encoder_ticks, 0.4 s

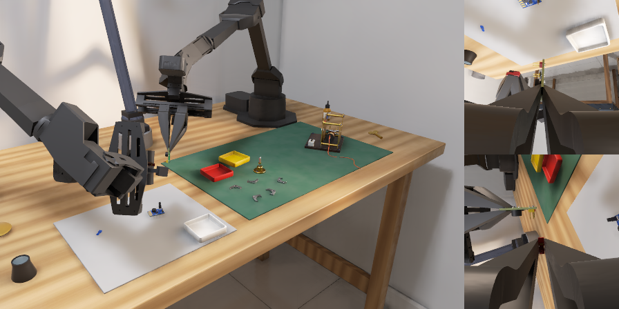R joints 22 35 85 60 97 144, 373 -153 114, -65 67 -37, 26 -26 -93, 5. L joints 67 33 72 -36 33 52, 368 -101 139, 56 -53 -64, 65 76 -6, 0. Camera 971 -452 420, -70 59 -40, 64 77 1
2301,2444,3014,2734,3151,3683,5,2815,2420,2869,1638,2418,2638,0

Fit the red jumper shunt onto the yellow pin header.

2301,2444,3018,2742,3152,3692,1,2815,2420,2869,1637,2416,2641,0
